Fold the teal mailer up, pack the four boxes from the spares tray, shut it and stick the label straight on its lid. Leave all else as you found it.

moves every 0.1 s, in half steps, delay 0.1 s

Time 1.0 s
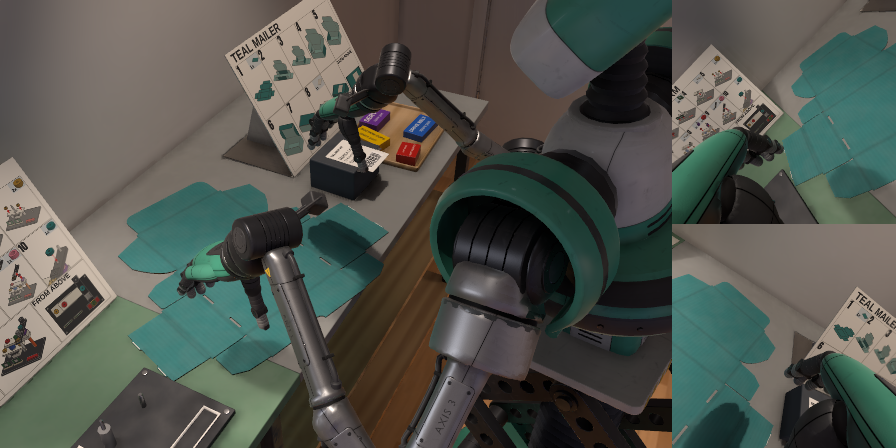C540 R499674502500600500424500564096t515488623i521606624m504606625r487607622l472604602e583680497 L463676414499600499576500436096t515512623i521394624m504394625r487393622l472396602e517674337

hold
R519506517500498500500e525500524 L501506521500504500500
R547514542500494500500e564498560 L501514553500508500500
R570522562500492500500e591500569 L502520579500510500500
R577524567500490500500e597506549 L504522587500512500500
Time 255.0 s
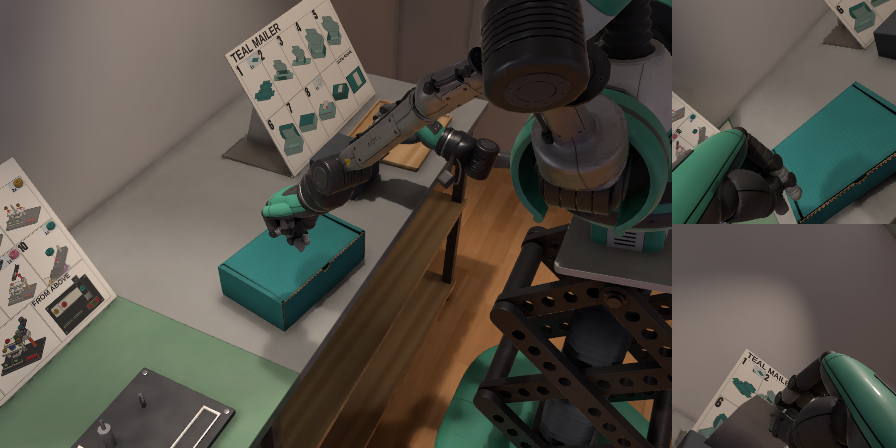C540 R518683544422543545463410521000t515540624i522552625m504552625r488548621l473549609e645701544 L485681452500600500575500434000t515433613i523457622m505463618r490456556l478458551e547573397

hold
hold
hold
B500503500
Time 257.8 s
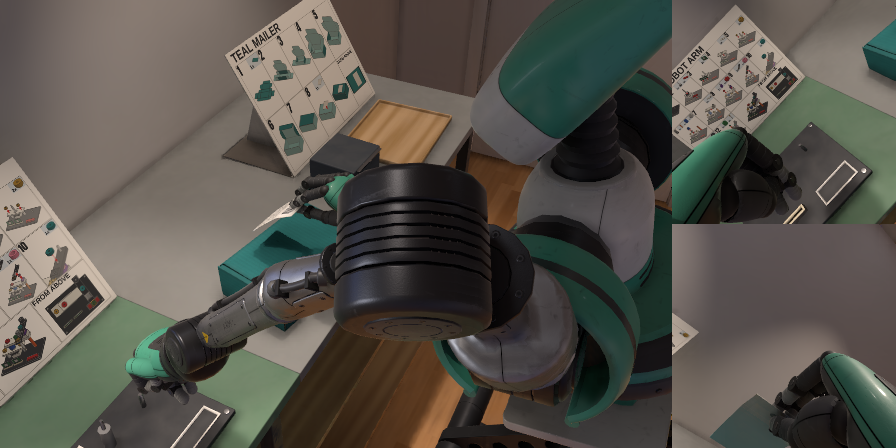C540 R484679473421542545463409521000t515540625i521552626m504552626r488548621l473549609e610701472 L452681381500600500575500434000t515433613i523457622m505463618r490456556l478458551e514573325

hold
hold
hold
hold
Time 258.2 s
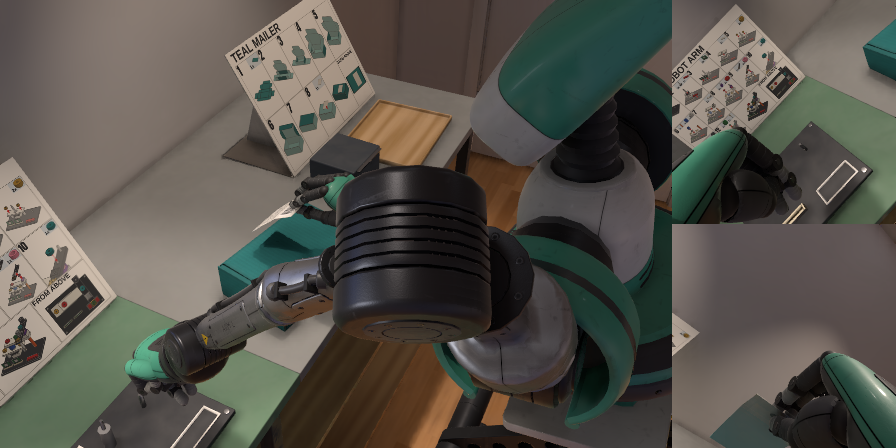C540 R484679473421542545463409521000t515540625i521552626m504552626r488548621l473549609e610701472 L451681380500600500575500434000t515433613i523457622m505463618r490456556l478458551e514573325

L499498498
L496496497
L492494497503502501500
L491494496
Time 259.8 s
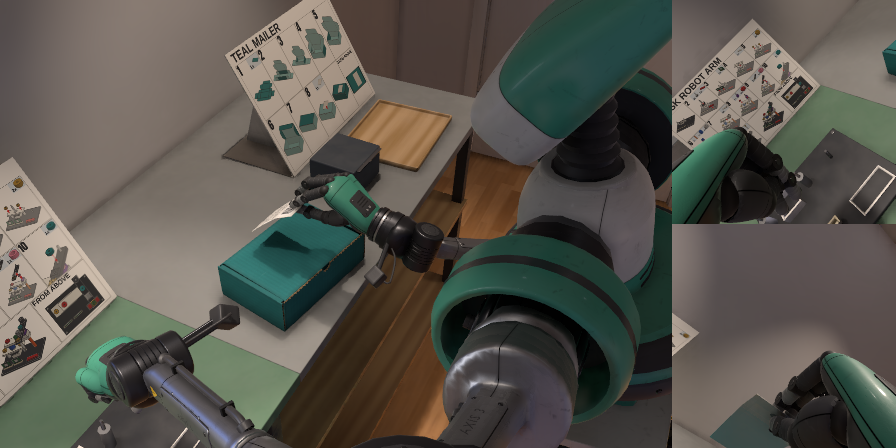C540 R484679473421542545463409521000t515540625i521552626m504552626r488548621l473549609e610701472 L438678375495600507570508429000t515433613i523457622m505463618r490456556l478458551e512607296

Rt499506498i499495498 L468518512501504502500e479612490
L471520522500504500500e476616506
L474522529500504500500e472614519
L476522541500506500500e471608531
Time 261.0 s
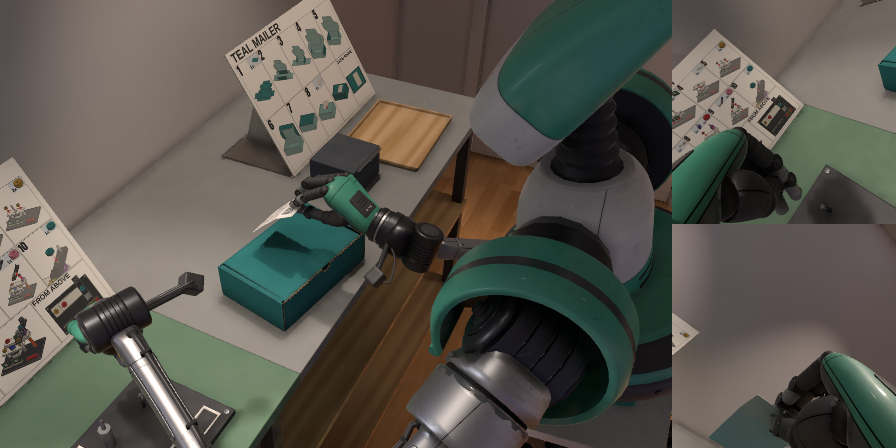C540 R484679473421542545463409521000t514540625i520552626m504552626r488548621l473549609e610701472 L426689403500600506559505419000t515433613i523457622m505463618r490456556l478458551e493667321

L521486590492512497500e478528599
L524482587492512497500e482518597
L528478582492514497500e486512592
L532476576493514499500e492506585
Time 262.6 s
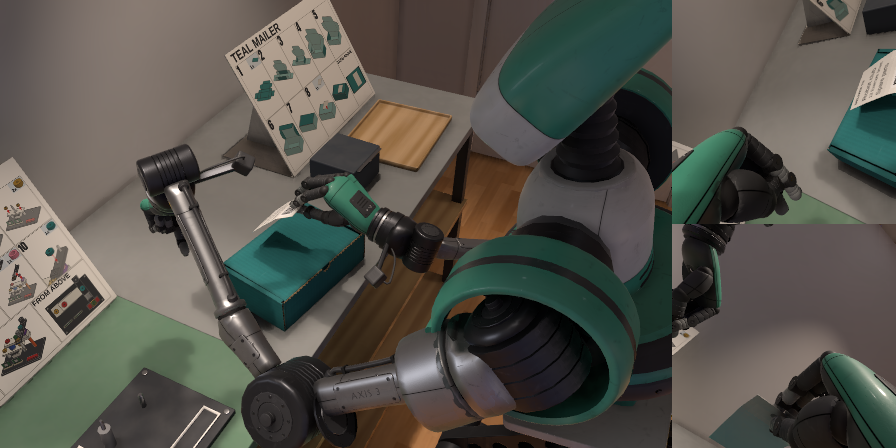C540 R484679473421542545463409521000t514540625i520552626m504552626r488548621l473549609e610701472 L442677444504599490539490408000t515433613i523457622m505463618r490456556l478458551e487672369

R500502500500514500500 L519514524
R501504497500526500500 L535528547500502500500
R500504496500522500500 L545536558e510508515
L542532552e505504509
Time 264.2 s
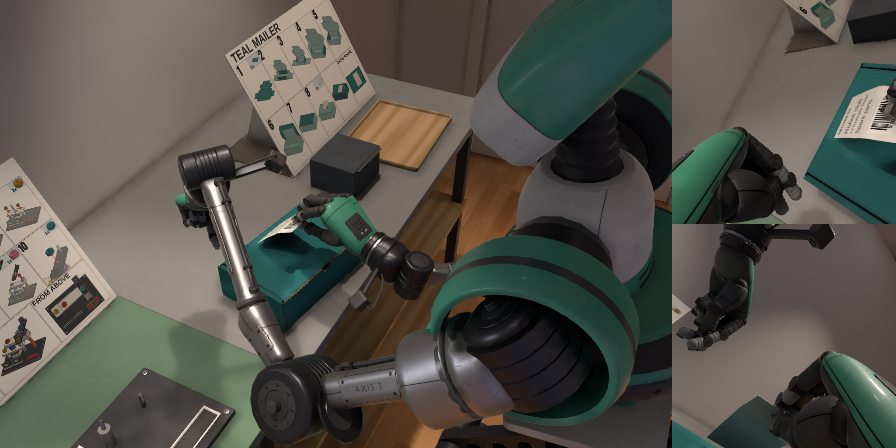C540 R484689473429542557466409524000t514541625i520552626m504553626r488548621l473549609e608703466 L452685457504599490538490408000t515433613i523457622m505463618r490456556l478458551e490674372

R520542486506500508500 L569530582e489472522
R517538489505500506500 L568528580e503482537
R509530491505498504500 L548526559e510496533
R506520495503498505500 L530522536
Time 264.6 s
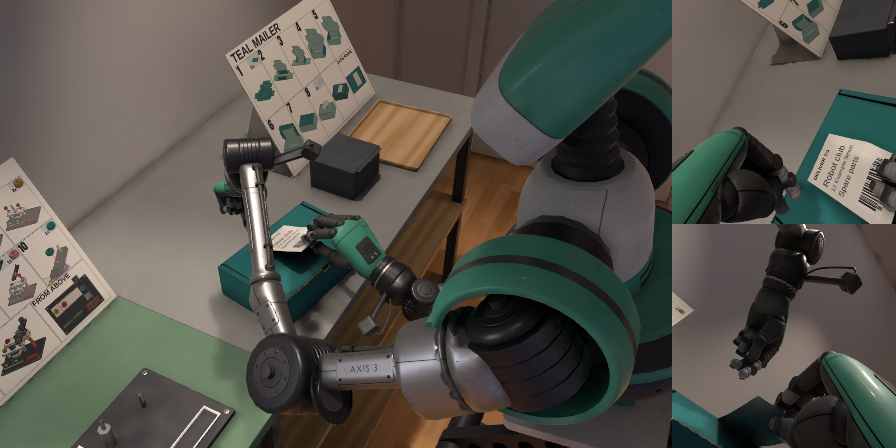C540 R488698470427536558470407520000t514541625i520552626m504553626r488548621l473549609e611702468 L465691473504599490538489408000t515433613i523457622m505463618r490456556l478458551e488670377

R502510499t501506498m501497499 L517522520
L514522518
R499500498 L516522519
L516522519
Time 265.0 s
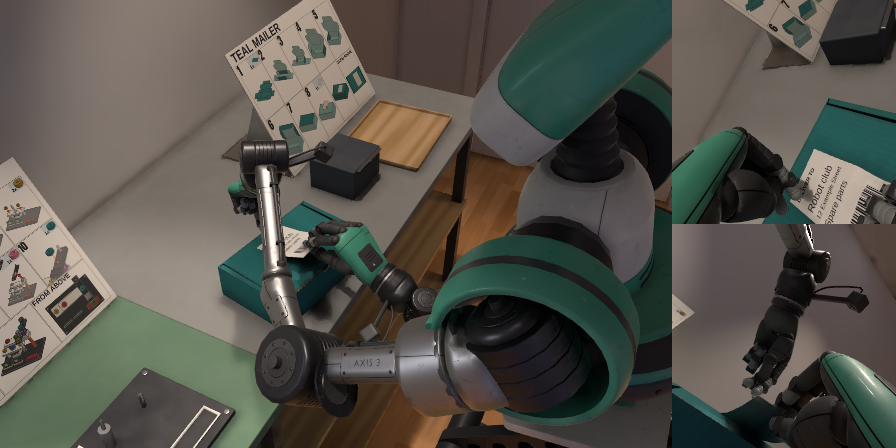C540 R488700470426534558472406519000t515540625i520552626m504552626r488548621l473549609e611702469 L468696478504599490538489408000t515433613i523457622m505463618r490456556l478458551e490671381

L510524511
L502528504
L500526500
L500524500
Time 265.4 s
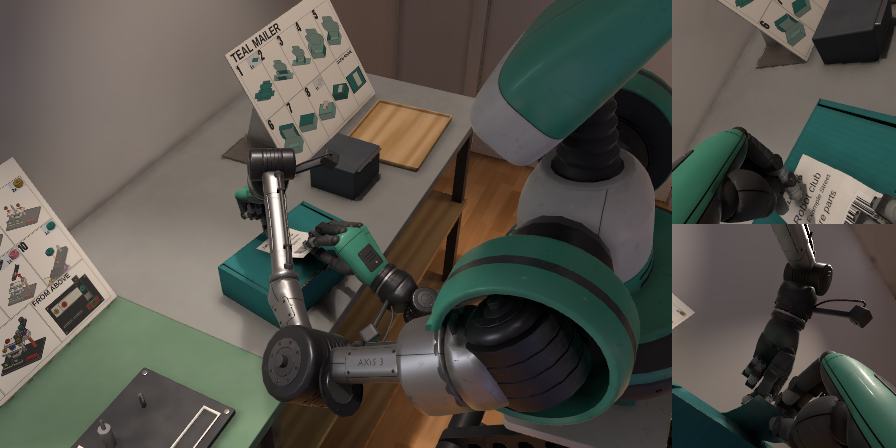C540 R488700470426534558472406519000t515540625i520552626m504552626r488548621l473549609e611702469 L470701480504599490538489408000t515433613i523457622m505463618r490456556l478458551e492672382

L502522499
L502522499
hold
L499508498
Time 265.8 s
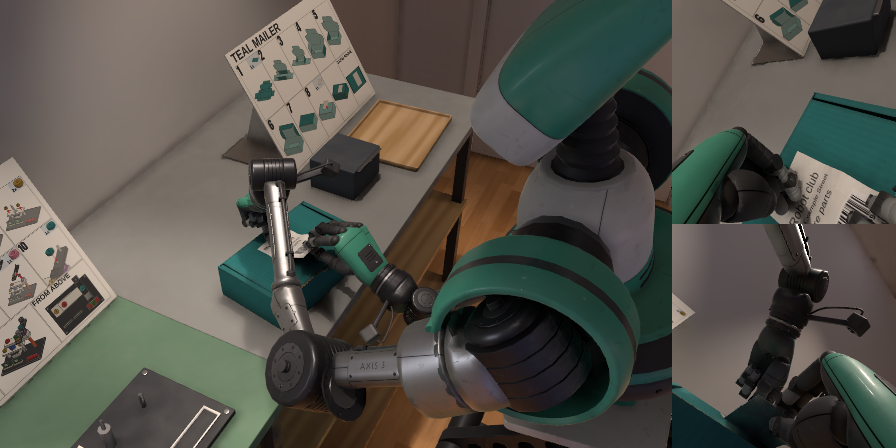C540 R488700470426534558472406519000t515540625i520552626m504552626r488548621l473549609e611702469 L470705480504599491538490408000t515433613i522458622m505463618r490456556l478458551e493674381

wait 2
R498494501t500503499i500498499m500499499
R496488505t499500500i500499500m500499500
R494484505t500499500i500501500m500501500r500501500l500501500
R496482505t500498500i500502500m500502500r500502500l500502500
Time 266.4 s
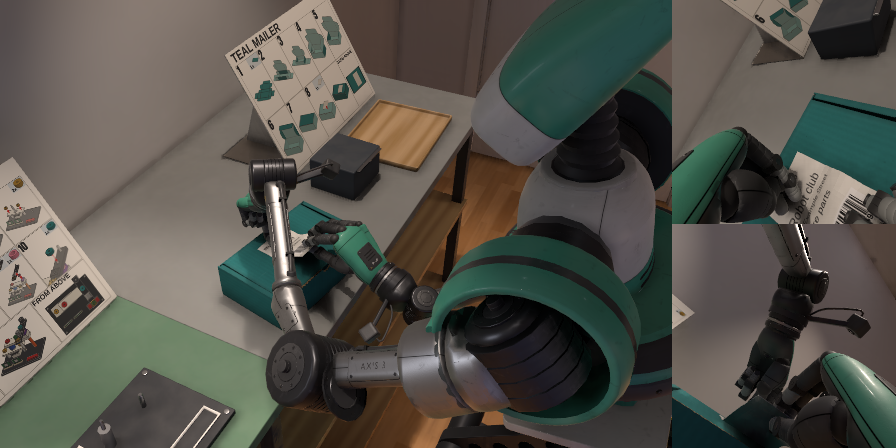C540 R488699470426534558472406519000t515540625i520552626m504552626r488548621l473549609e610702469 L470705480504599491538490408000t515433613i522458622m505463618r490456556l478458551e493674381

R496480505t500498500i500503500m500503500r500503500l500503500
R495482503t500498499i500504500m500504500r500504500l500504500
R496484502t499494499i500508500m500509500r500508500l499509500
R496486502t500488498i500513500m500512499r500512500l500517501
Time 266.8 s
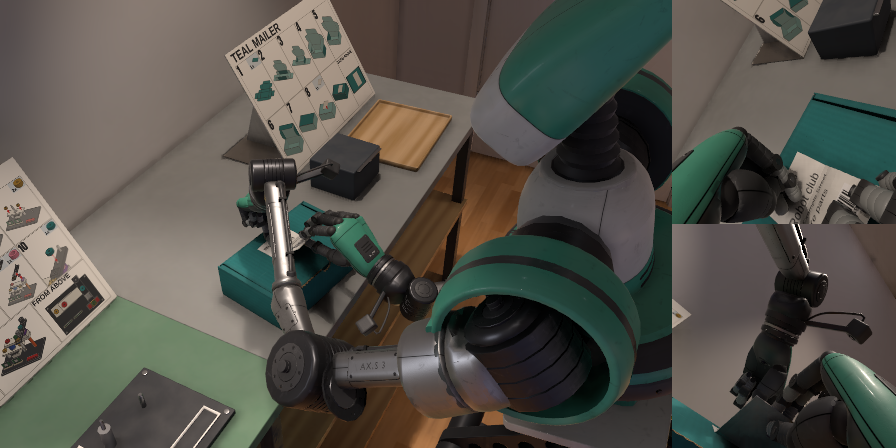C540 R486695471426534558472406519005t515535625i520555626m504555626r488551621l473552609e610702469 L470705480504599491538490408000t515433613i522458622m505463618r490456556l478458551e493674381

Rt500483497i500516500m500515499r500516500l499520501
Rt500479497i500518500m500517499r500517500l499517501
Rt500479497i500514500m500514500r500519500l500516500
Rt500484498r500512500
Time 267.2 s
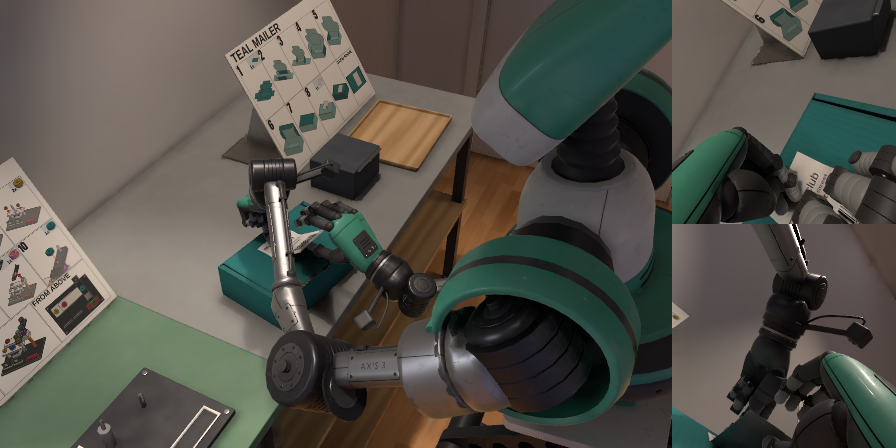C540 R486693471426534558472406519039t515517623i520571626m504571625r488567621l472572610e610702468 L470705480504599491538490408000t515433613i522458622m505463618r490456556l478458551e493674381

Rr500508500
Rt500498500
Rt500502501
Rt500505501
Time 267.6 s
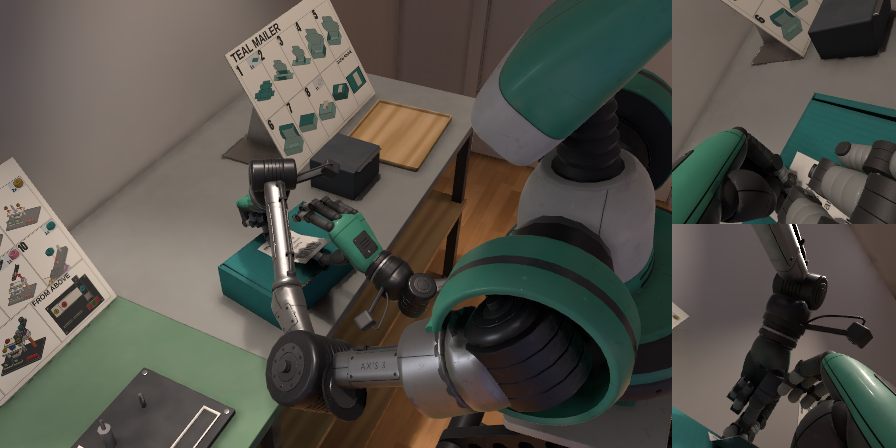C540 R486693471426534558472406519063t515502621i520580626m504580625r488580621l472582610e609702468 L470705480504599491538490408000t515433613i522458622m505463618r490456556l478458551e493674381

Rt500507501
Rt500507501
Rt500507501
hold
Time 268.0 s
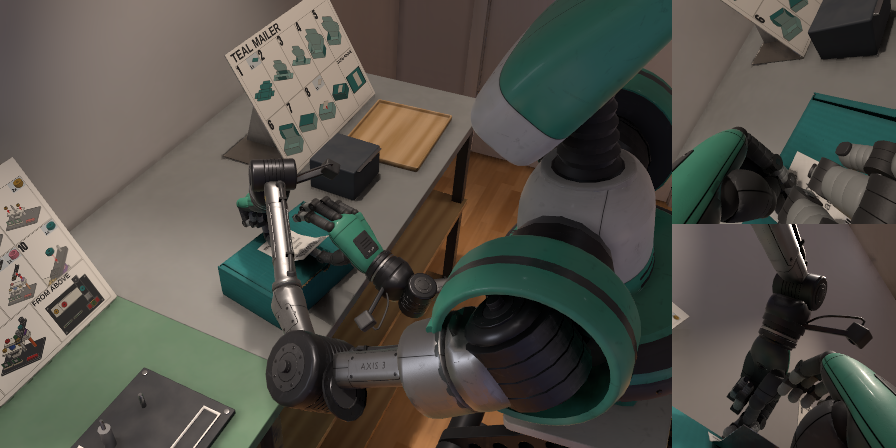C540 R486693471426534558472406519056t515509623i520580626m504580625r488580621l472582610e610702468 L470705480504599491538490408000t515433613i522458622m505463618r490456556l478458551e493674381

R500500500t500505500
R504500495
R508500494
R510500493t500502501
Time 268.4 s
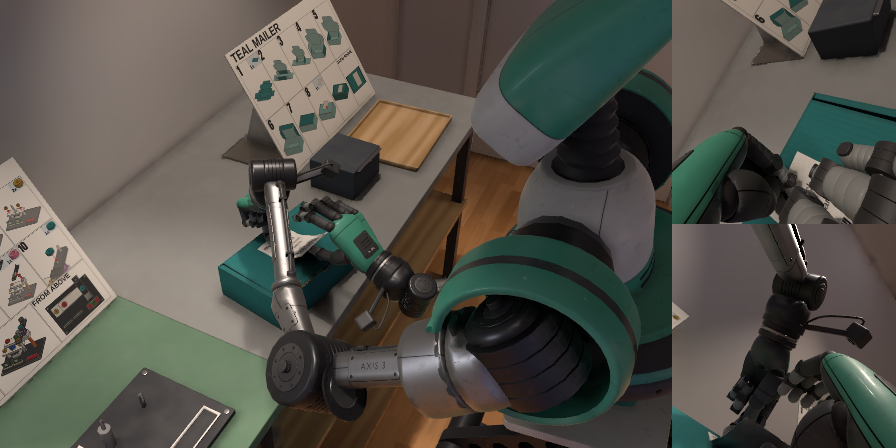C540 R486694471426534558472406519050t515514623i520580626m504580625r488580621l472582610e610702468 L470705480504599491538490408000t515433613i522458622m505463618r490456556l478458551e493674381

R498500501 L500500500500500500500
R496498502
Rt500500501
Rt500499500
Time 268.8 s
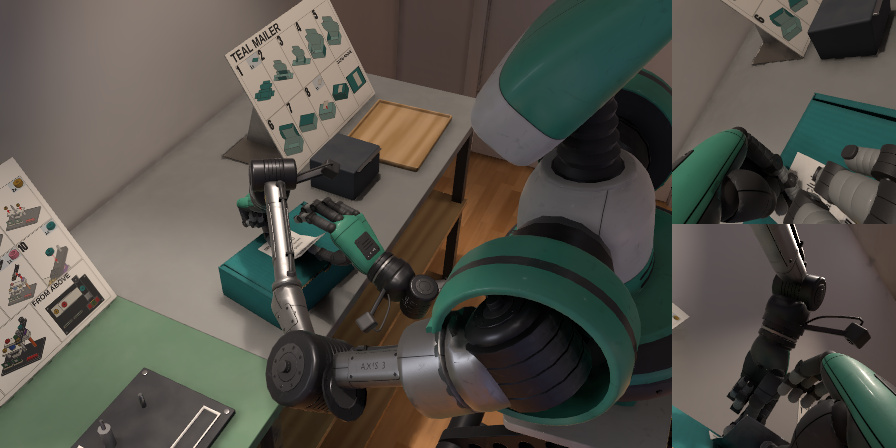C540 R487694471426534558472406519049t515516624i520580626m504580625r488580621l472582610e610702468 L470705480504599491538490408000t515433613i522457622m505463618r490456556l478458551e493674381

Rt500498500
hold
Rt500498500
hold
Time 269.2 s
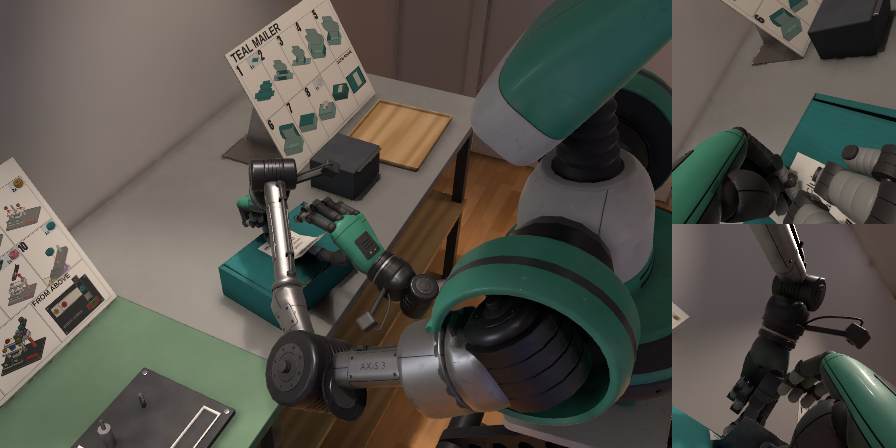C540 R487694471426534558472406519050t515514624i520580626m504580625r488580621l472582610e610702468 L470705480504599491538490408000t515433613i522457622m505463618r490456556l478458551e493674381

hold
R503500496t500499500
R506500495t500499500
R510500493
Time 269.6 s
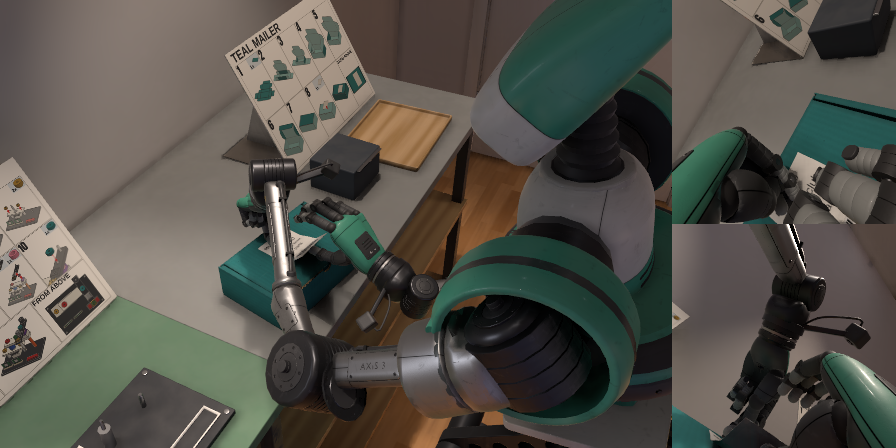C540 R487694471426534558472406519051t515513624i520580626m504580625r488580621l472582610e610702468 L470705480504599491538490408000t515433613i522457622m505463618r490456556l478458551e493674381

R510500493499500498500
hold
R504498498
hold
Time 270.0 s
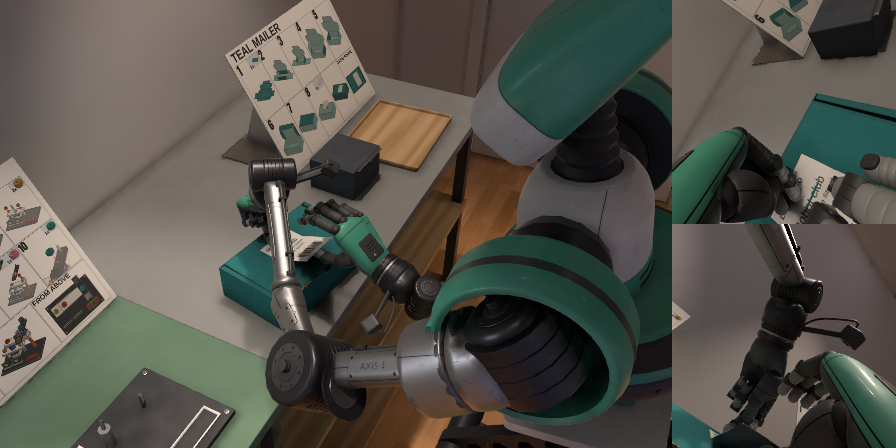C540 R488694469426535558471406520052t515512624i520580626m504580625r488580621l472582610e612702468 L470705480504599491538490408000t515433613i522457622m505463618r490456556l478458551e493674382

hold
hold
R526498480i501497500m500497500r500497500l500499500
R552500460i501491500m500492500r500492500l500493500
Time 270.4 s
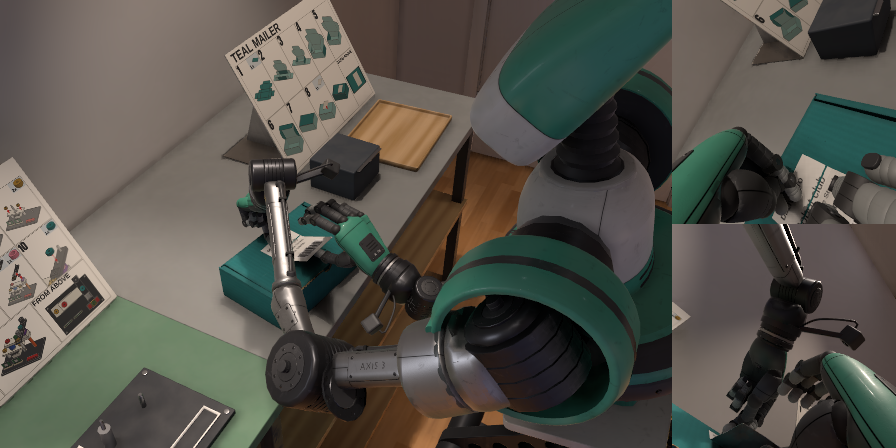C540 R489694469426535558471406520052t515512624i520580626m504580625r488580621l472582610e612702468 L470705480504599491538490408000t515433613i522457622m505463618r490456556l478458551e493674382

R567516450498498501500i500488500m500488500r500488500l500490500
R562538455497498504500i500488500m500488500r500488500l500490499
R541566470497498504500t500506499i500500499m500502499r500496500l500496499e519492506
R517582489t501521497i500493498m500498499r500496500l500495500e497500508
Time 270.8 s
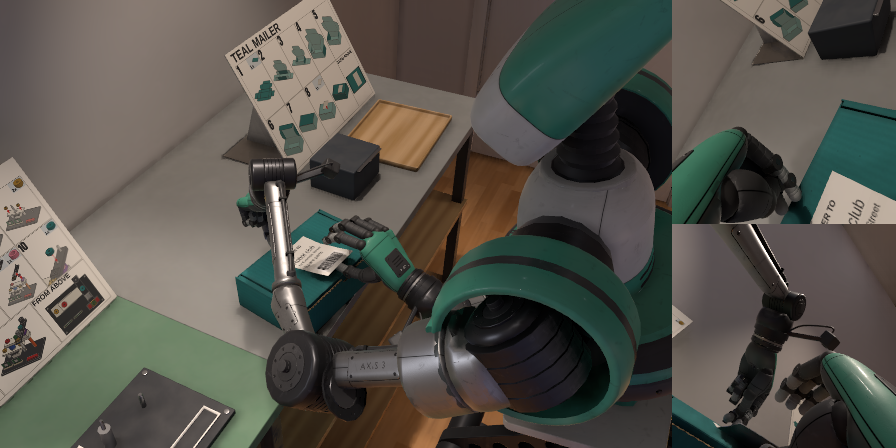C540 R500697461425534557472406520040t515514624i521569626m504569625r488569621l472573609e620700466 L470705480504599491538490408000t515433613i522458622m505463618r490456556l478458551e493674382

R497568504t502529492i499486495m500493497r500497500l500496500
R486544512t503523491i499480494m500488497
R479524515t502513496i499483495m500488497
R480514514t501507498i500487496m500492498
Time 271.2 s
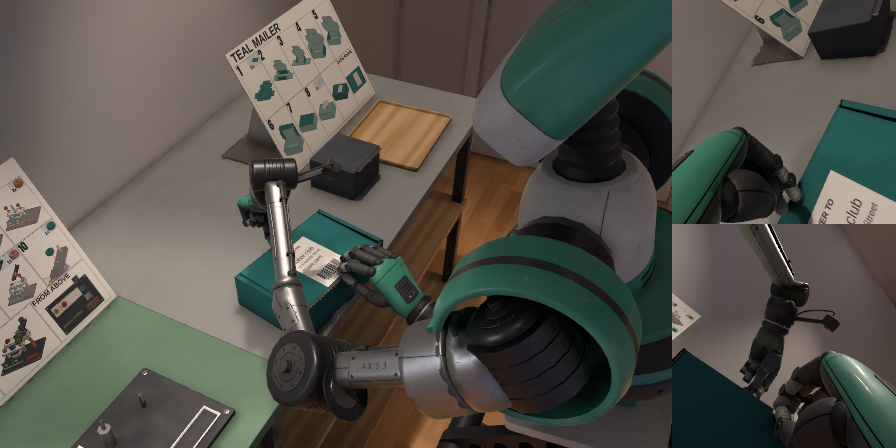C540 R502709460425534556473406520000t517551614i520558622m504562623r488565621l472568609e619700467 L470705480504600491538490408000t515433613i522457622m505463618r490456556l478458551e493674382

R488512511t500501502i500488497m500495500r500493500l500492500
Rt500495504i500489498r500491500l500490500
Rt499488506i499493499m500498501r500491500l501491500
Rt498481508i499497500m500500501
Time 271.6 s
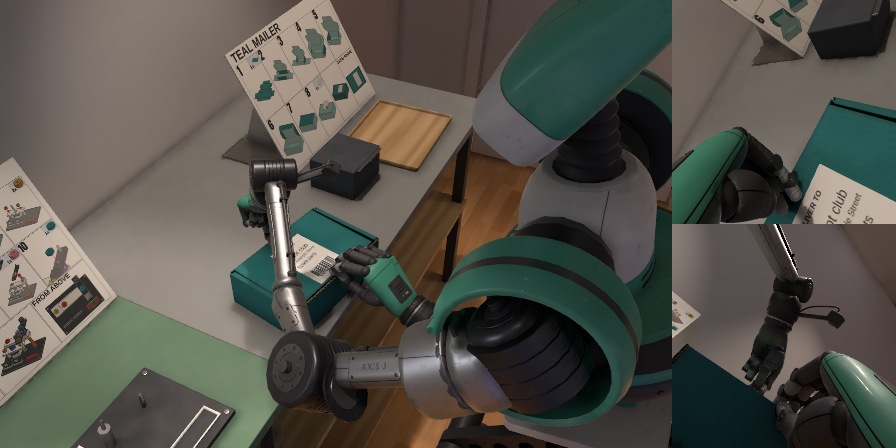C540 R500709461425533557474406520000t517554615i521559624m504559623r488559622l472561609e618700467 L470705480504599491538490408000t515433613i522457622m505463618r490456556l478458551e493674381

R494512505r500499499
Ri500496500m500498501r500498499l500497500
R496510505t498483507m500498501 L498498501
R497496504499500498500t498478507i500502500m500503501r500504501l499504501 L498488501
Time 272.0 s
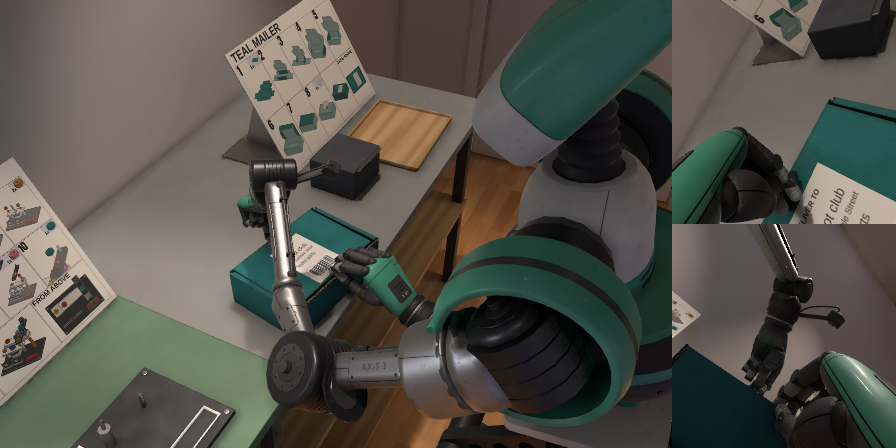C540 R500709461425533557474406520000t517551617i521559625m504559625r488557622l473557609e618700467 L470705480504599491538490408000t515433613i523457622m505463618r490456556l478458551e493674381

R499484503500500500500t498471507i500512500m500509500r500512501l498515501 L498478501
R497474504t498467507i500513500m500514500r500517500l498522501 L502472499
R497474504t498469505i500517500m500514500r500518499l500516500 L505472497
R497480504t498472503m500512500l501511499 L505482497
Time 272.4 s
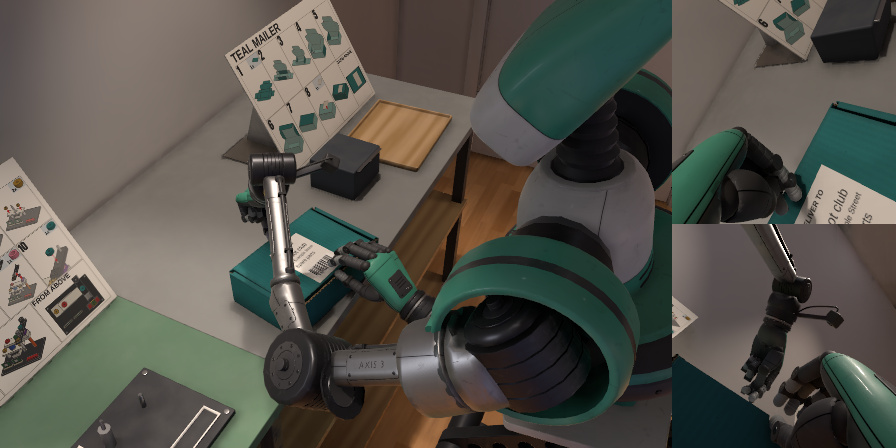C540 R500705461424533557474406520015t517536621i521568626m504566625r488567622l471568610e619700467 L470701480504599491538490408000t515433613i523457622m505463618r490456556l478458551e492673382

R498488501t498474501r500507500l502506499
R498496501t497477500
Rt497479500 L500500500
Rt497480499
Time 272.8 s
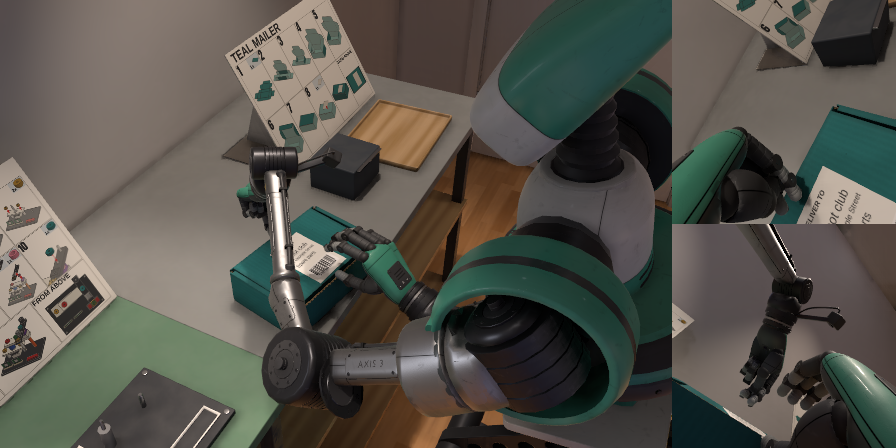C540 R499702462424533557474405520043t516520624i521578626m504578625r487579622l472580609e619700467 L471699479504599491538490408000t515433613i523457622m505463618r490456556l478458551e492673382

Rt497480499
Rt497480499
Rt497480500
hold
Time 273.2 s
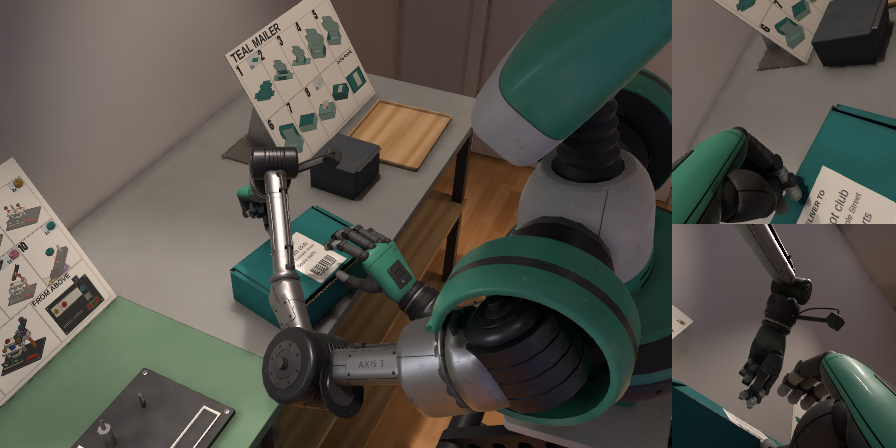C540 R499701462424532557475405520046t516517623i521578626m504578625r487579622l473581609e619700467 L471699479504599491538490408000t515433613i523457622m505463618r490456556l478458551e492673382

R501508502t497480500
R501500502t496480499
R499490503t496480499
R501482502
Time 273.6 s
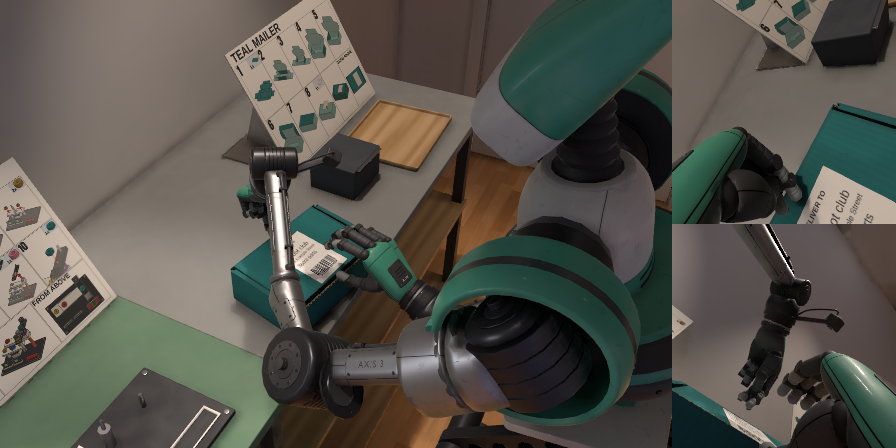C540 R499700461424533557474406520050t516513625i521578626m504578625r487579622l473581609e619700467 L471699479504599491538490408000t515433613i523457622m505463618r490456556l478458551e492673382

R504480498
R504488498t498491499
R500494500t499498499
Rt500504500e497500508
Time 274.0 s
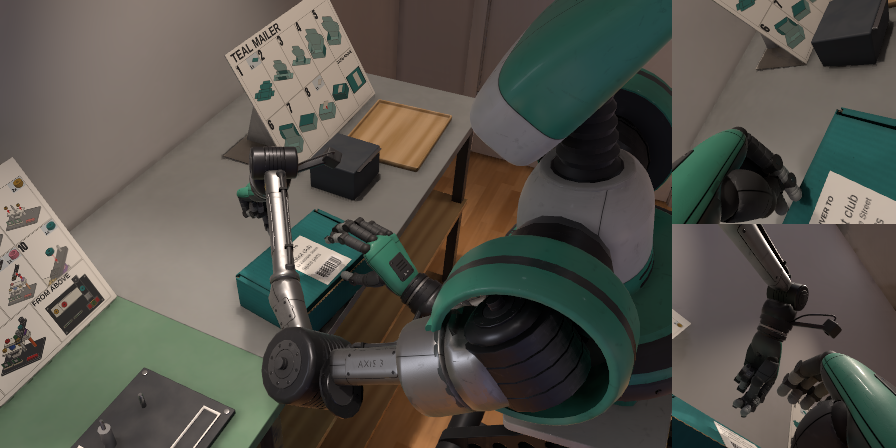C540 R500697461425533557474406520063t513500624i521578626m504578625r487579622l473581609e620700467 L471699479504599491538490408000t515433613i523457622m505463618r490456556l478458551e492673382

Rt500507500
Rt501510500
Rt502511500
Rt502510500
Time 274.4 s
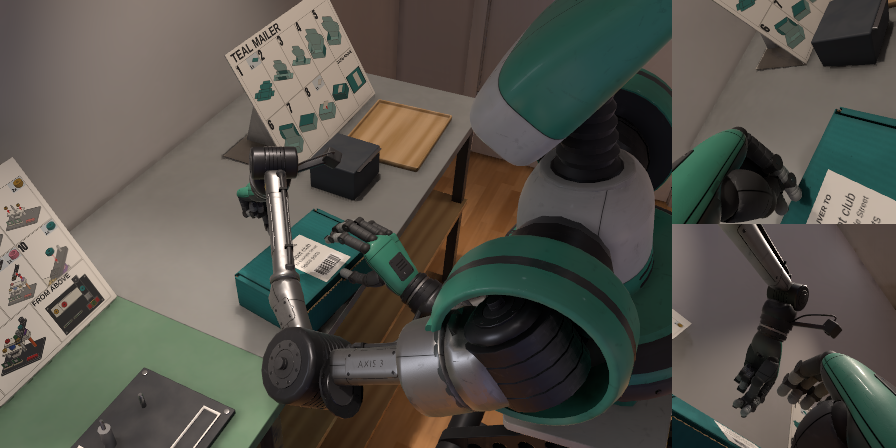C540 R500697461425533557474406520056t513507624i521578626m504578625r487579622l473581609e620700468 L471699479504599491538490408000t515433613i523457622m505463618r490456556l478458551e492673382

Rt502509500
Rt501507500
Rt501505500
Rt501504500
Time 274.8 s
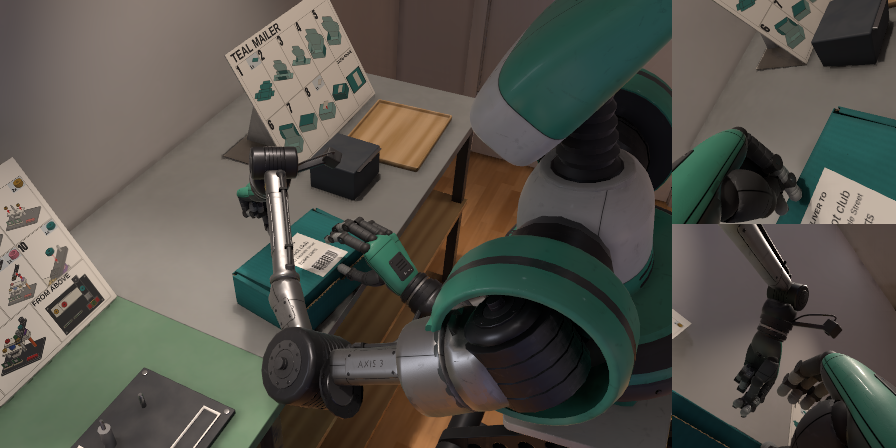C540 R500697462425533557474406520047t515516624i521578626m504578625r487579622l473581609e620700468 L471699479504599491538490408000t515433613i523457622m505463618r490456556l478458551e492673382

hold
Rt501501500
hold
Rt500499500 L508502494
L519506484500498500500
